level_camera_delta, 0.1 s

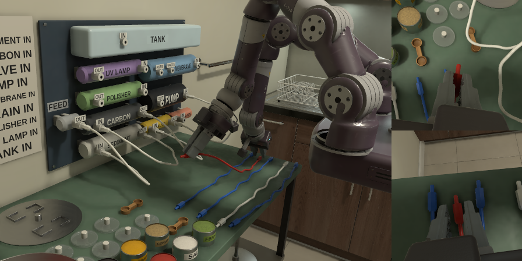R 263 501 1282, 30 76 58, 89 -1 -45, 21. L 9 379 943, -55 77 -32, -53 -2 85, 11. Base. Camera 1398, 2 32 95, 100 -6 0

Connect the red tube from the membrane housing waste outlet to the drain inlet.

R501517501500500500500 L500500500500500500490
